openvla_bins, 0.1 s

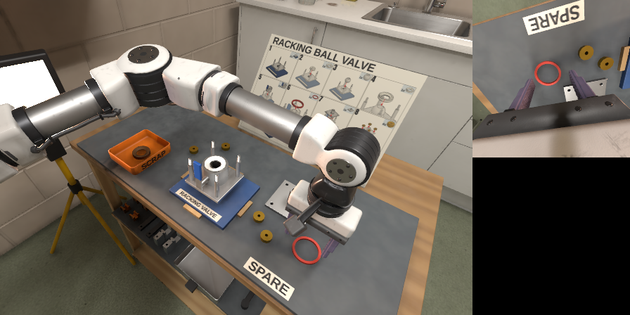R 142 161 495, -6 73 69, -80 -45 40, 69. Camera 504, 5 -73 -69

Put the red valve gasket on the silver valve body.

128 129 128 128 128 128 159
